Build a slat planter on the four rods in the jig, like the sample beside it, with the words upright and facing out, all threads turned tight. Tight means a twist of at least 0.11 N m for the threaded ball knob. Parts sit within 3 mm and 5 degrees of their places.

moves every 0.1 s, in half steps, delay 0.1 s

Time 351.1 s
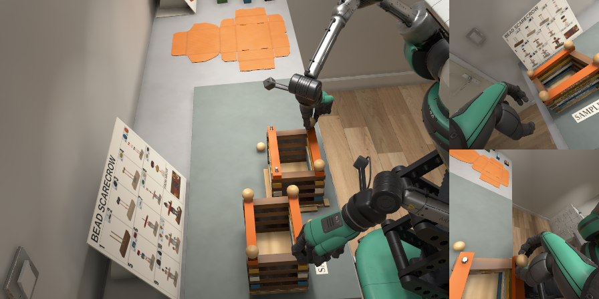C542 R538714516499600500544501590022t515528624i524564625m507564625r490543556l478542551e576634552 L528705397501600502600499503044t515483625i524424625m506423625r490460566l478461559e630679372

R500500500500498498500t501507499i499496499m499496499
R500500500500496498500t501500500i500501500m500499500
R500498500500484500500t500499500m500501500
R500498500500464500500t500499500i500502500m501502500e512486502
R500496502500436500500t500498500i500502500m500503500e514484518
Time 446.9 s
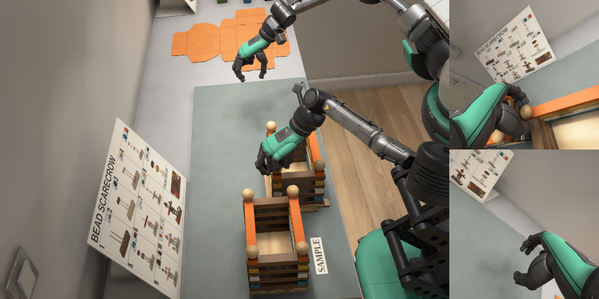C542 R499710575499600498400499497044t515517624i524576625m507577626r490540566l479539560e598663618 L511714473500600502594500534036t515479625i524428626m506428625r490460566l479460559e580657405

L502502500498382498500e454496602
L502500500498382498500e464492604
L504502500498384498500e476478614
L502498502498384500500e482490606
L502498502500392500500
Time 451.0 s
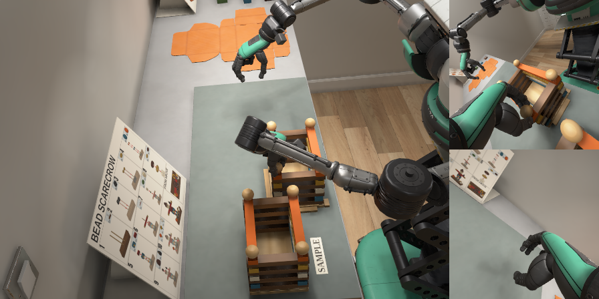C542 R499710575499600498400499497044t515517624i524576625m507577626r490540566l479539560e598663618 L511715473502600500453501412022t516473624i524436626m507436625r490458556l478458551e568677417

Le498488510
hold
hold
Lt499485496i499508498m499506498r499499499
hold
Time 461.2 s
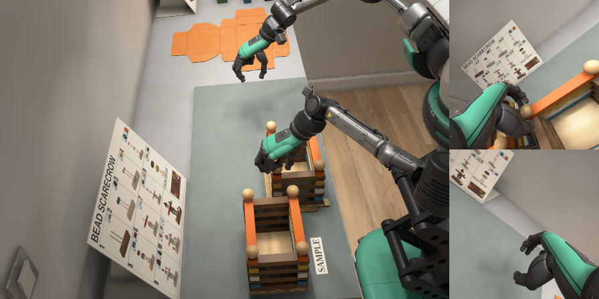C542 R499710575499600498400499497044t515517624i524576625m507577626r490540566l479539560e598662618 L511715473500600503599499511037t515480625i524427625m506427625r490459566l478461558e582660400

L500498500498382500500e452474600
L502500500498382498500
L502498500498384498500e460496604
L504502502498384498500e472484612
L502500500498384498500e480488608
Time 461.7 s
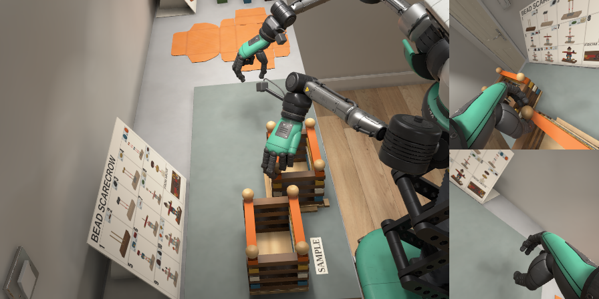C542 R499710575499600498400499497044t515517624i524576625m507577626r490540566l479539560e598663618 L511714473498600501543499590037t515479625i524427625m506427625r490459566l479461559e571655423

L500494502500390500500
L504500502500404500500e482528568
L502500500500428500500
L500498500500464500500e498504528
hold
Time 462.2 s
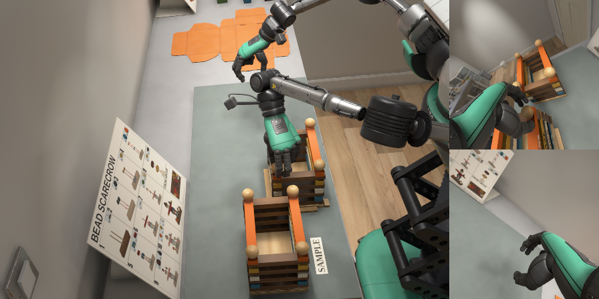C542 R499710575499600498400499497044t515517624i524576625m507577626r490540566l479539560e598663618 L511714473498600499464500593037t515479625i524427625m506427625r490459566l479461559e567657443

L502498500500500500500
hold
Lt500493500i500504500m500505500
L498502500500504500500
L500500498500506500500i500504500m500505500
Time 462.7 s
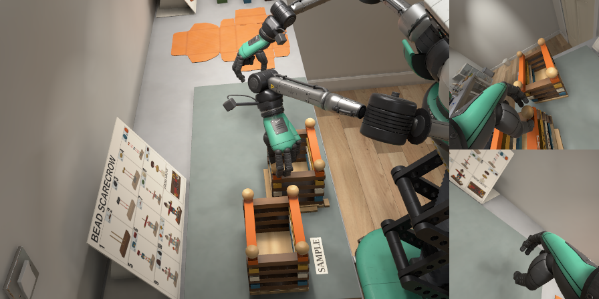C542 R499710575499600498400499497044t515517624i524576625m507577626r490540566l479539560e598663618 L511714473499600499463500593032t515476625i524429625m506430625r490459566l479461559e567656444

L502500498500508500500t500499500i500504500m500505500
L502498498500508500500i500504500m500505500
L500500500500512500500t500499499i500504500m500505500
L500500500500524500500i500505500m500501499
L500500500500548500500t500494499i500501500m500503499
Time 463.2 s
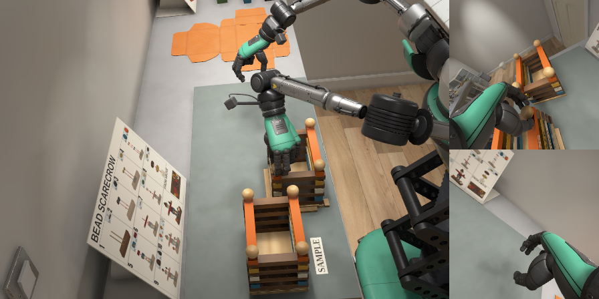C542 R499710575499600498400499497044t515517624i524576625m507577626r490540566l479539560e598663618 L511714473499600499472500596025t515476625i524434625m506436626r490459566l479461559e567656443

L500498500500570500500t501482496i499506498m500508497r500500498l500500499
L500498500500588500500t502471491i498511496m499513495r500500497l500500497e522466442
L500498500500598500500t503469488i498514495m499515493l501500497
L500498498500600500500t503469488i498514495m499516493r500500497
L500498498500600500500r500500497l501499498e532486418
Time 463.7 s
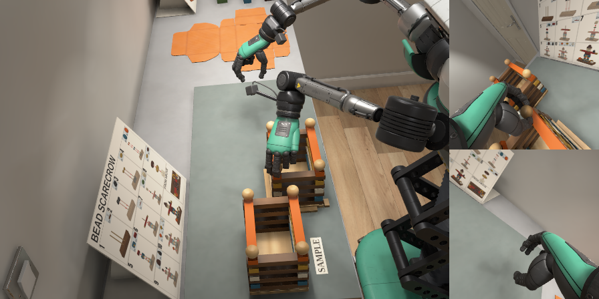C542 R499710575499600498400499497044t515517624i524576625m507577626r490540566l479539560e598663618 L511715473499600501540500592021t516472624i524435625m506436625r490460564l479461557e571649431

L500496498500600500500i498514495l501499498
L502496500500596500500r500500497l500500498
L500496500500586500500t501470488l500500498e532512426
L500496500500572500500
L500496500502556500500i498515495r500499497l500499498
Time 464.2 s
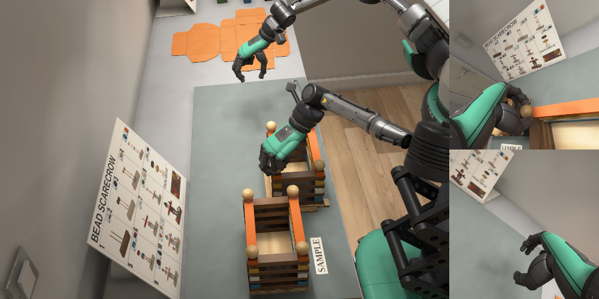C542 R499710575499600498400499497044t515517624i524576625m507577626r490540566l479539560e598663618 L511715473500600501594500533021t517472624i524435625m505437625r490460560l479460553e580649411

L500498500502548500500
L500498500500544500500t500473490i498514495m500514493e518512468
L502498500500544500500t500470489i497515495m500515493r500499498l500499499
L502496500500544500500
L500496500500540500500r500499499
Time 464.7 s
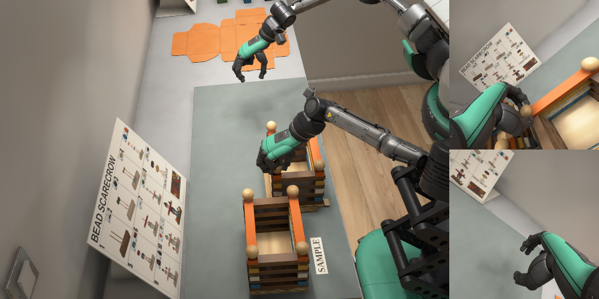C542 R499710575499600498400499497044t515517624i524576625m507577626r490540566l479539560e598663618 L511715473500600501600500492021t517472624i524435625m505437625r490458557l478459551e584653402

L500498500502528500500t499471489r500498499
L502496500502520500500
L502496502500516500500
L502498502500514500500t497471489
L502498500500514500500e504500496
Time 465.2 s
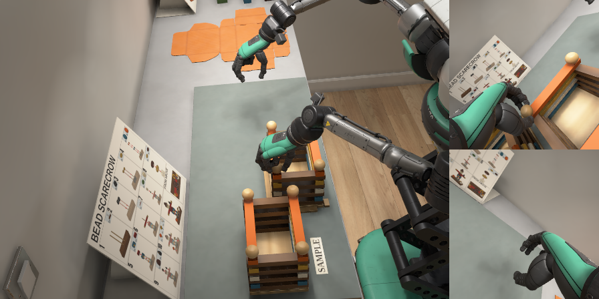C542 R499710575499600498400499497044t515517624i524576625m507577626r490540566l479539560e598663618 L511715473501600501596500471021t518472624i523435625m505437625r490457556l478458551e586657398

L502498500500516500500
L502496502500516500500t496471489
L502498500500498500500
hold
hold
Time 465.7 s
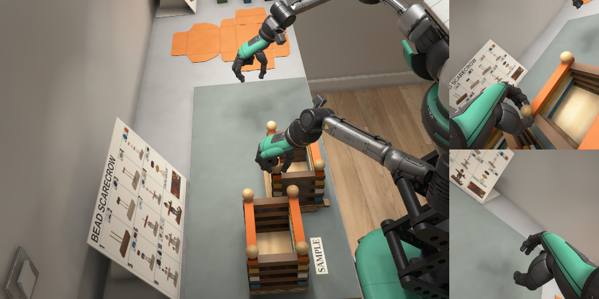C542 R499710575499600498400499497044t515517624i524576625m507577626r490540566l479539560e598663618 L511715473501600502594500465020t517472624i524435625m505437625r490456556l478458551e587657397

Lt496471489
hold
L502498500500502500500
L502498500500508500500
L500498500500514500500
L500498500500518500500
L500498500500520500500
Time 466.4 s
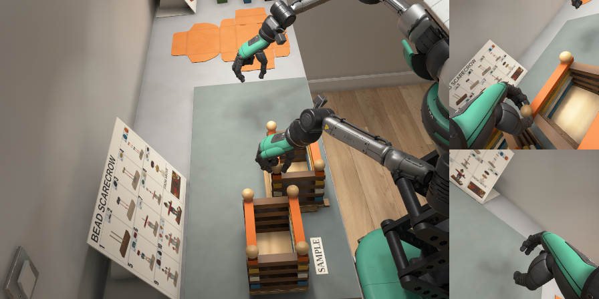C542 R499710575499600498400499497044t515517624i524576625m507577626r490540566l479539560e598663618 L511715473501600501592500462020t516472624i524435625m505437625r490456556l478458551e587658397

L502498500500518500500
L500500500500500500500t495471489m501514494
hold
hold
hold
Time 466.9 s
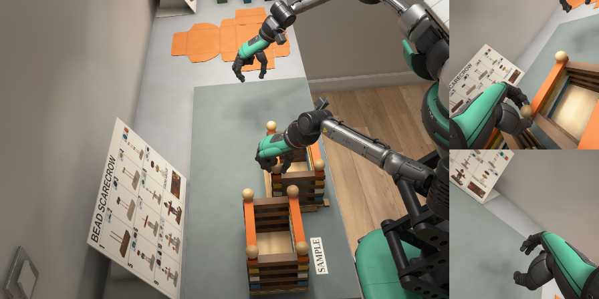C542 R499710575499600498400499497044t515517624i524576625m507577626r490540566l479539560e598663618 L511715473501600501590500456021t515472624i524435625m505437625r490456556l478458551e587659396

hold
L502498500t497472489m500513494
Lt498486496i499507498m500506498
L502496500t501500500i499500500m500501500
Lt500501500i500499500m500499500
L502496500t500501500i500499500m500498500
L502494500t499501500i500498500m500498500
L500488500t500503500i500497500m500497500
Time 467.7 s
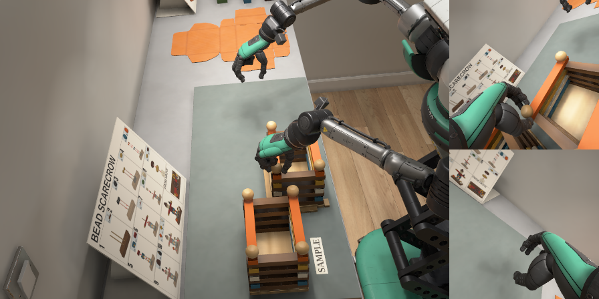C542 R499710575499600498400499497044t515517624i524576625m507577626r490540566l479539560e598663618 L511715473501600501590500456025t515474625i524433625m505435626r490456556l478458551e587659396

L500466500t500508499i500491499m501490499r500501502l501502502
L504442492500502500500t500512500i500487500m501485499r500502506l501502506
L520432460500510500500t500514500i500485500m501484500r500502504l500501504
L538438422500518500500i500492500m500490500r500502506l500501503e560506446
L550444396500522500500t500505500m500496500r500501505l500500502e578518434
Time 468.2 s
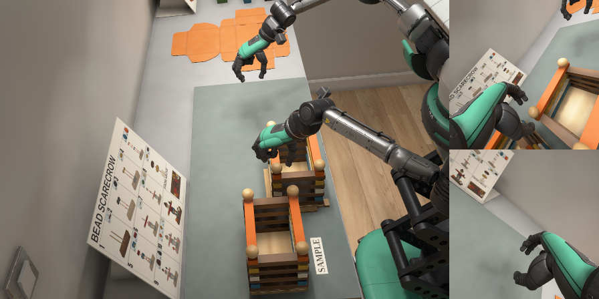C542 R499710575499600498400499497044t515517624i524576625m507577626r490540566l479539560e598663618 L512705470501600501589500454051t515486625i524419625m506420625r490458560l479460555e590657394

L550450392500524498500r500501505e576526440
L542462410500522498500r500500502l500500502
L530472436500516498500r500500501
L518484466l500500502
L506494488498504498500
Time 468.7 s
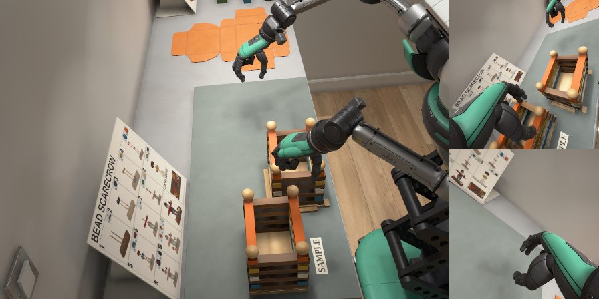C542 R499710575499600498400499497044t515517624i524576625m507577626r490540566l479539560e598663618 L523694447501600502579501439060t515491625i524416625m506416625r490460566l478461558e606663381

Ll501500501
hold
hold
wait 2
L500502500
hold
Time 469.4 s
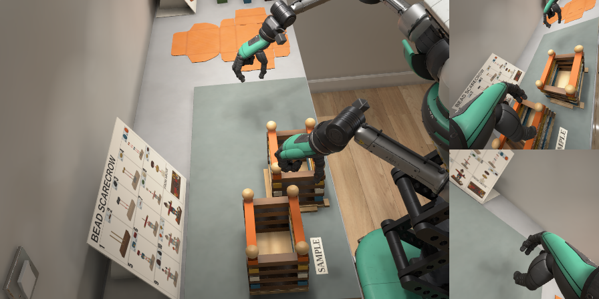C542 R499710575499600498400499497044t515517624i524576625m507577626r490540566l479539560e598663618 L524693446502600501578499437060t515491625i524416625m506416625r490460566l479461559e607663380

hold
hold
hold
hold
hold
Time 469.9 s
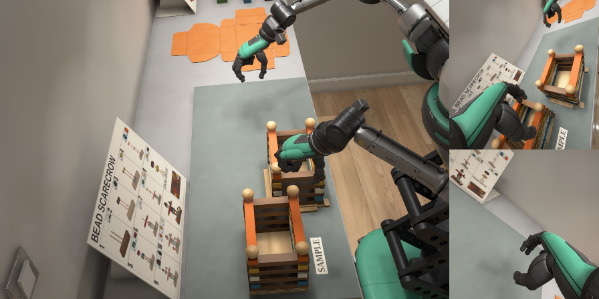C542 R499710575499600498400499497044t515517624i524576625m507577626r490540566l479539560e598663618 L524693446502600501578499437060t515491625i524416625m506416625r490460566l479461559e607664380

hold
hold
hold
hold
hold
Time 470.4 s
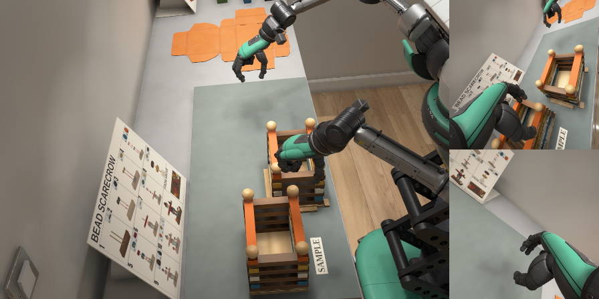C542 R499710575499600498400499497044t515517624i524576625m507577626r490540566l479539560e598663618 L524693446502600501578499437060t515491625i524416625m506416625r490460566l479461559e607664380

done
